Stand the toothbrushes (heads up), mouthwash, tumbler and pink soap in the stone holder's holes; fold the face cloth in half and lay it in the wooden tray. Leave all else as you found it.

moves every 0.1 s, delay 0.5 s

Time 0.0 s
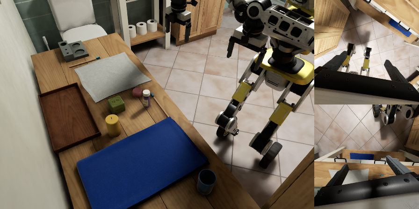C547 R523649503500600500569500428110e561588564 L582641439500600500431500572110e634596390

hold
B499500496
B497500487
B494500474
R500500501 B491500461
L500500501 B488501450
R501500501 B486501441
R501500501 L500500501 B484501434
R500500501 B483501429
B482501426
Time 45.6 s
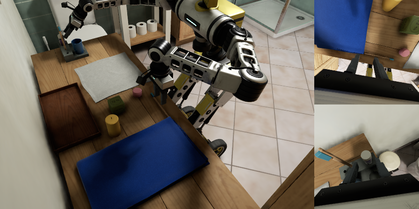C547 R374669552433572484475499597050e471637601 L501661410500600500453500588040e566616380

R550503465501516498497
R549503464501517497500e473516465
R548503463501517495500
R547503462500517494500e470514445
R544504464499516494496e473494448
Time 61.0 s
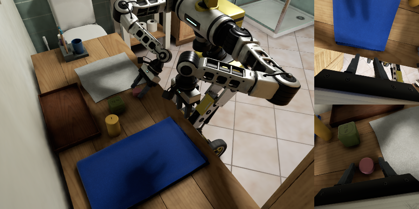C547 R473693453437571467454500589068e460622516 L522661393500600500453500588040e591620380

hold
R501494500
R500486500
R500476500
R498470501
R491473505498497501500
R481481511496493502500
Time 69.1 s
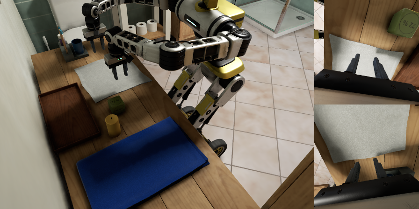C547 R421679522500600500415500447040e458630583 L456679466500600500415500447040e511618420

R501526498 L500526499
R501526499 L499525499
R500523499 L500523499
R500519500 L500519500
R500515500 L500515500
R500509500 L500509500
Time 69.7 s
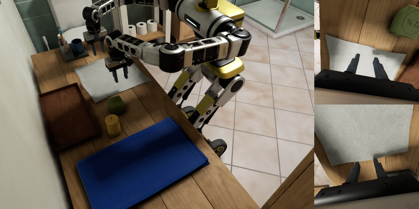C547 R421686521500600500415500447040e458633583 L456686466500600500415500447040e511623420

R500504500 L500504500
R500504500 L500503500500499500500
R500504500501500500490 L500503500500499500490
L500503500500500500490
R500504500500500499490 L500503499500501500490
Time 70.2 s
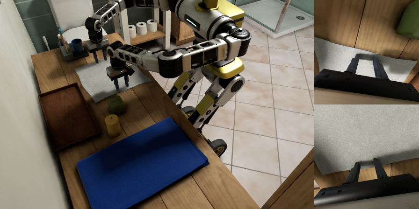C547 R421696521500600500415500447040e458636582 L456696465500600500415500447040e510628421

R500504500500500499490 L500503499500500499490
R500504500500500500490 L500503499500499499490
R500504500500500500490 L500503500500500500490
R500504501500500500490 L500503500500501500494
R500504501500500499494 L500503500500500499494
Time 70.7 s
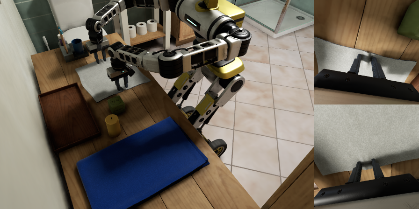C547 R421697521500600500415500447029e458636582 L456697466499600500415500447028e510628420

R500504501501500499495
hold
L500503499500500500500
hold
hold
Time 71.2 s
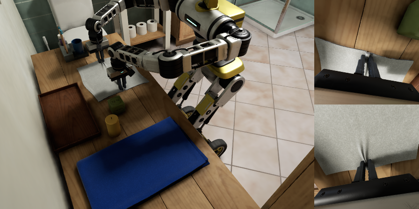C547 R421696520499600499415499447006e458636582 L455697465500600500415500447007e510628421

hold
hold
R500497501500500501500 L500496499499500500500
R498489500499500502500 L498488498499500502500
R496475499498500503500 L496474498498500504500e502481497
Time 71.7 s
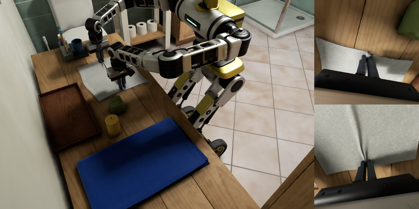C547 R421696520500600500415500447006e458636582 L455697465500600500415500447007e510628421

R495463497497500505500 L496463497497501505500e502473498
R495458497496501506500 L495457497496501505500
R494457496496501506500 L494456496496501506500
R493458494496501507500 L492458493496501507500
R491461491496501507500 L491461490495501507500
R489465486495501508500 L489465485495500508500
